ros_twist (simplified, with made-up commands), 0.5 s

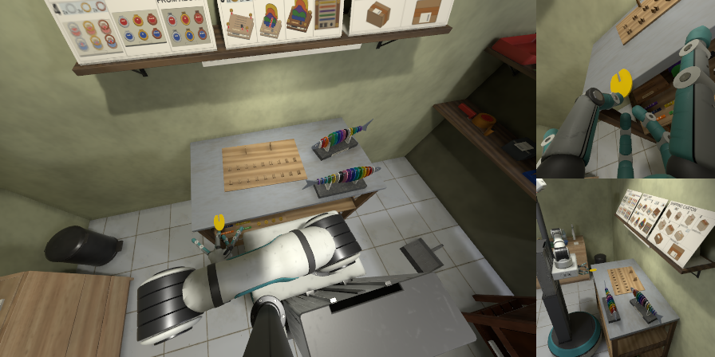R 258 347 9, 94 -1 -34, -34 1 -94, 22, tips 0 -19 146, 109 -35 133, 11 15 147, -11 15 146, -112 -36 129. Base. Head -14 59. Camera 5 174 896, 50 -13 -86, -24 -97 0

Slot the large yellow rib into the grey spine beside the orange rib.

twist: {linear: {x: 0.002, y: -0.003, z: -0.001}, angular: {x: 0.00, y: 0.00, z: 0.00}}
gripper: {position: 0.022}
thumb: {thumb_x: 0.000, thumb_y: 0.000, thumb_z: 0.000}
index: {index_x: 0.000, index_y: 0.000, index_z: 0.000}
middle: {middle_x: 0.000, middle_y: 0.000, middle_z: 0.000}
ring: {ring_x: 0.000, ring_y: 0.000, ring_z: 0.000}
little: {little_x: 0.000, little_y: 0.000, little_z: 0.000}
cmd_vel: {linear: {x: 0.000, y: 0.000}, angular: {z: 0.000}}
head: {pan: 0.00, tilt: 0.00}
